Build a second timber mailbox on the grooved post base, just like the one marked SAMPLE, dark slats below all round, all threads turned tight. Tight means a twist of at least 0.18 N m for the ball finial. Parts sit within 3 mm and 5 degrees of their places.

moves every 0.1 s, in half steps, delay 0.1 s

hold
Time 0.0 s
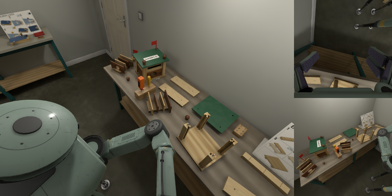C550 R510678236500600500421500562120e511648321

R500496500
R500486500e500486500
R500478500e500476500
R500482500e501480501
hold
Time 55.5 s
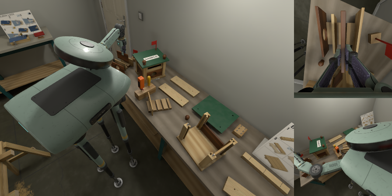C550 R441690558500600500555500583010e398654480

R524488397499488501500e443480449
R533490398497488500500e456484456
R539492402499488499500e468484464
R548492405499486499500e480480470
R551490405497486500500e486492483
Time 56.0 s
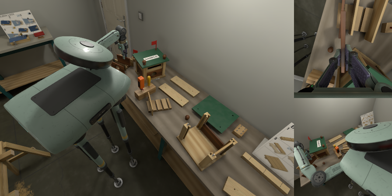C550 R449686531500600501545499589010e387649468

R551490405496488498500e489502491
R545492402496488498500e489504491
R538490398499488499500e489506491
R528490396499488499500
R518490394497488500500e484500483
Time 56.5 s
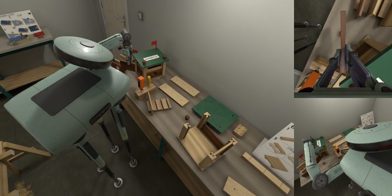C550 R461683504500600501535499594010e383649465

R507490391497486500500
R499490391497486500500
R492490392499488499500e474502470
R492490392499488499500e475500468
R496490391497488500500e484496474
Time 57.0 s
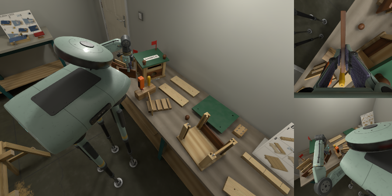C550 R461680475500600502523499597010e377648456

R501492400497488500500e493500490
R502496438497492500500e498506504
hold
R500500497
hold
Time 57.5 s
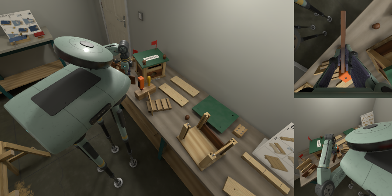C550 R461679459500600501516499599010e376648455

R503500492497498500500
R520496460497494500500e520498527
R540490426499490499500e549492555
R563488421500488500500e577478573
R578490431500488500500e604464575
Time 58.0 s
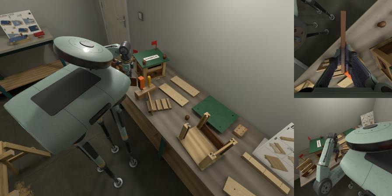C550 R467677448500600500511500599010e386645465

R592490443499488499500e625462574
R596490453499488499500e633468564
R602488459499488499500e641474556
R600488463499488499500e643484544
R603490463499488499500e646494535
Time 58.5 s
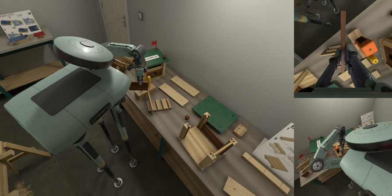C550 R493674434499600500500500600010e423636481

R604490465500486497500e646502524
R604488465500486497500e647510513
R603490463500488497500e644520504
R601490462500488497500e639522492
R602490459500488497500e624508474
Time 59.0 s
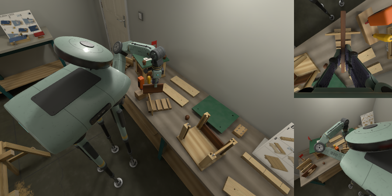C550 R520671424499600499488501599010e463639483

R599490453500488497500e611506463
R593490447500488497500e599498453
R591488439500486497500e599500445
R584488432500486497500e594502439
R577490424500488497500e583494430
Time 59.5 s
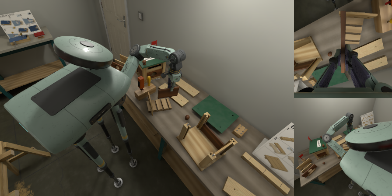C550 R546668409499600499476500597010e491639470

R573490423500488497500e571490424
R573488420500488497500e579506420
R573490420499488499500e574510416
R577492424499488499500
R583490427500486497500
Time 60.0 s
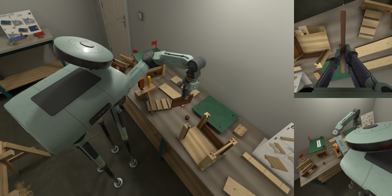C550 R566666388499600499465500594010e511639446

R585490436500486497500
R584494437500488497500
R566498432500490497500
R534500432500490497500e516500416
R503506451e502496465
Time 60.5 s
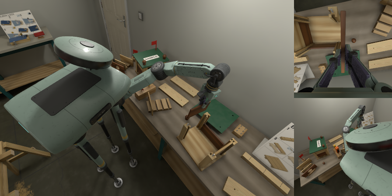C550 R585664370498600499455500589010e521641418

R481510471e498496507
R485508493
R496502498
hold
R500500500
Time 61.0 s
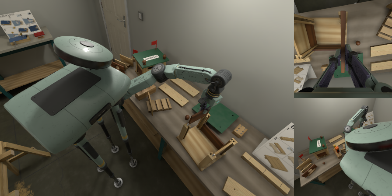C550 R583666364500600499453501588010e521641419

hold
R504504502500498503500
R507506502498498504500
R504506502
R501502501
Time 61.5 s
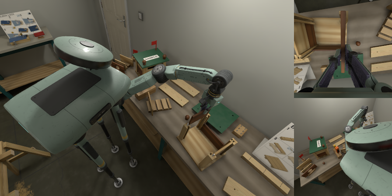C550 R584667364498600498452500588010e522641419

R501502501500500503500
R504506502498500504500
R504510502498500504500
R503510503498500504500
R501506501
